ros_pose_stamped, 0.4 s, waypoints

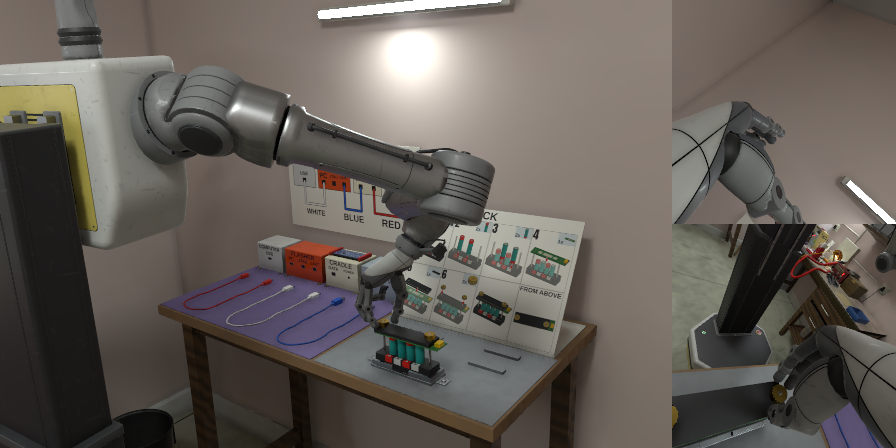R 483 -278 103, 0 -1 -100, -69 73 -1, 28, tips 15 29 134, 26 73 136, 7 72 136, -11 44 71. L 514 351 608, 81 -56 17, -47 -80 -36, 104, tips 9 10 133, 25 -112 135, 7 -113 135, -11 -113 131. Base. Camera -581 -920 662, 79 56 -27, 56 -82 -6
right_pose: {position: {x: 0.4827, y: -0.2776, z: 0.1030}, orientation: {x: 0.369, y: -0.930, z: 0.004, w: 0.002}}
right_gripper: {position: 0.0276}
right_thumb: {thumb_x: 0.0149, thumb_y: 0.0286, thumb_z: 0.1345}
right_index: {index_x: 0.0258, index_y: 0.0726, index_z: 0.1361}
right_middle: {middle_x: 0.0071, middle_y: 0.0723, middle_z: 0.1356}
right_ring: {ring_x: -0.0106, ring_y: 0.0435, ring_z: 0.0710}
left_pose: {position: {x: 0.5140, y: 0.3508, z: 0.6081}, orientation: {x: 0.568, y: -0.303, z: 0.761, w: 0.085}}
left_gripper: {position: 0.1037}
left_thumb: {thumb_x: 0.0088, thumb_y: 0.0099, thumb_z: 0.1331}
left_index: {index_x: 0.0249, index_y: -0.1125, index_z: 0.1348}
left_middle: {middle_x: 0.0065, middle_y: -0.1125, middle_z: 0.1353}
left_ring: {ring_x: -0.0114, ring_y: -0.1132, ring_z: 0.1313}
base: {forward: 0.0000, left: 0.0000, turn_left: 0.000}

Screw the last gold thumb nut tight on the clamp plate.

right_pose: {position: {x: 0.4832, y: -0.2774, z: 0.1035}, orientation: {x: 0.371, y: -0.929, z: 0.003, w: 0.001}}
right_gripper: {position: 0.0167}
right_thumb: {thumb_x: 0.0159, thumb_y: 0.0343, thumb_z: 0.1345}
right_index: {index_x: 0.0258, index_y: 0.0648, index_z: 0.1361}
right_middle: {middle_x: 0.0071, middle_y: 0.0667, middle_z: 0.1356}
right_ring: {ring_x: -0.0106, ring_y: 0.0435, ring_z: 0.0711}
left_pose: {position: {x: 0.5144, y: 0.3511, z: 0.6079}, orientation: {x: 0.567, y: -0.303, z: 0.761, w: 0.085}}
